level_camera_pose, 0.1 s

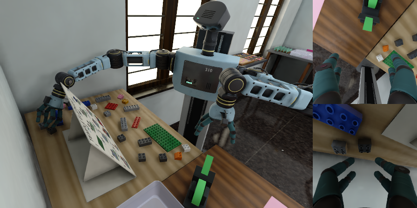R -478 556 660, -32 79 -53, 86 0 -52, 45, tips 19 -31 131, 19 30 131, -19 30 131, -19 -30 131. L 257 434 511, 0 100 0, -97 0 25, 112, tips 19 66 131, 19 -66 131, -19 -66 131, -19 66 131. Base. Camera 624, 4 53 85, 100 -8 0
R380639415468579447586500448045t500500500i500500500m500500500r500500500 L564608378500600500403500525112t500500500i500500500m500500500r500500500 B500500500

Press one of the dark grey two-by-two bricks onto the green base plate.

R381640415468579447586501448045
